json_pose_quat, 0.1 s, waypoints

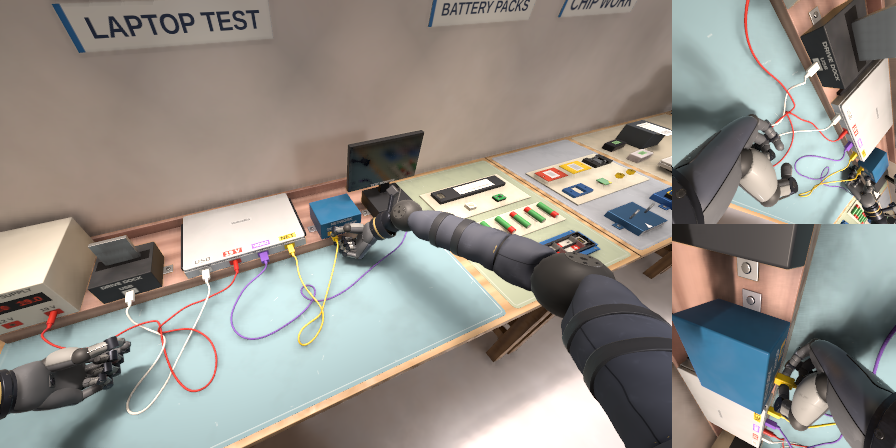R 639 36 868, 7 99 -10, 12 -11 -99, 1, tips 16 35 107, 19 57 108, 6 45 63, -10 43 56, -22 41 51. L 315 363 933, 56 -81 -18, -23 -36 90, 11, tips 18 -29 106, 17 -65 107, 6 -44 74, -10 -40 66, -21 -39 59. Base. Camera 129 2 1403, 73 3 -69, 3 -100 0
{"right": {"position": [0.639, 0.036, 0.868], "rotation": [0.666, -0.743, -0.019, -0.067], "gripper": 0.001, "thumb": [0.016, 0.035, 0.107], "index": [0.019, 0.057, 0.108], "middle": [0.006, 0.045, 0.063], "ring": [-0.010, 0.043, 0.056], "little": [-0.022, 0.041, 0.051]}, "left": {"position": [0.315, 0.363, 0.933], "rotation": [0.559, 0.764, 0.077, 0.313], "gripper": 0.011, "thumb": [0.018, -0.029, 0.106], "index": [0.017, -0.065, 0.107], "middle": [0.006, -0.044, 0.074], "ring": [-0.010, -0.040, 0.066], "little": [-0.021, -0.039, 0.059]}, "base": [0.000, 0.000, 0.000]}

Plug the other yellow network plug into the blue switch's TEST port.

{"right": {"position": [0.641, 0.036, 0.868], "rotation": [0.667, -0.742, -0.020, -0.070], "gripper": 0.000, "thumb": [0.017, 0.037, 0.105], "index": [0.019, 0.054, 0.107], "ring": [-0.010, 0.043, 0.055], "little": [-0.021, 0.041, 0.051]}, "left": {"position": [0.317, 0.363, 0.932], "rotation": [0.562, 0.763, 0.080, 0.309], "thumb": [0.018, -0.028, 0.106]}}
